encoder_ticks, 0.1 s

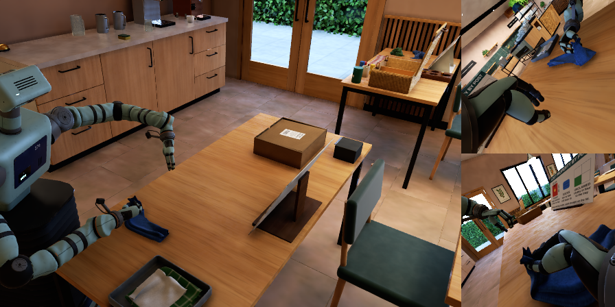R joints 57 43 -65 106 32 -10 108, 476 72 60, -26 92 -28, 96 28 0, 2, tips 13 28 106, 18 42 105, 5 42 106. L joints 47 75 -27 97 126 -66 -22, 558 283 112, 8 -15 -98, -49 85 -17, 19, tips 13 -24 105, 17 -55 105, 3 -55 105. Torso joints 143. Base. Camera 1017 -1014 968, -13 86 -50, 99 16 2
2701,2535,1309,3252,2416,1936,3275,2,13,28,106,18,42,105,5,42,106,2588,2904,1742,3154,3481,1296,1797,19,13,-24,105,17,-55,105,3,-55,105,143,0,0,2048

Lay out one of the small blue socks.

2699,2544,1302,3244,2413,1963,3266,0,15,49,98,16,29,100,4,36,102,2588,2904,1742,3154,3481,1296,1797,19,13,-24,105,17,-55,105,3,-54,105,143,0,0,2048
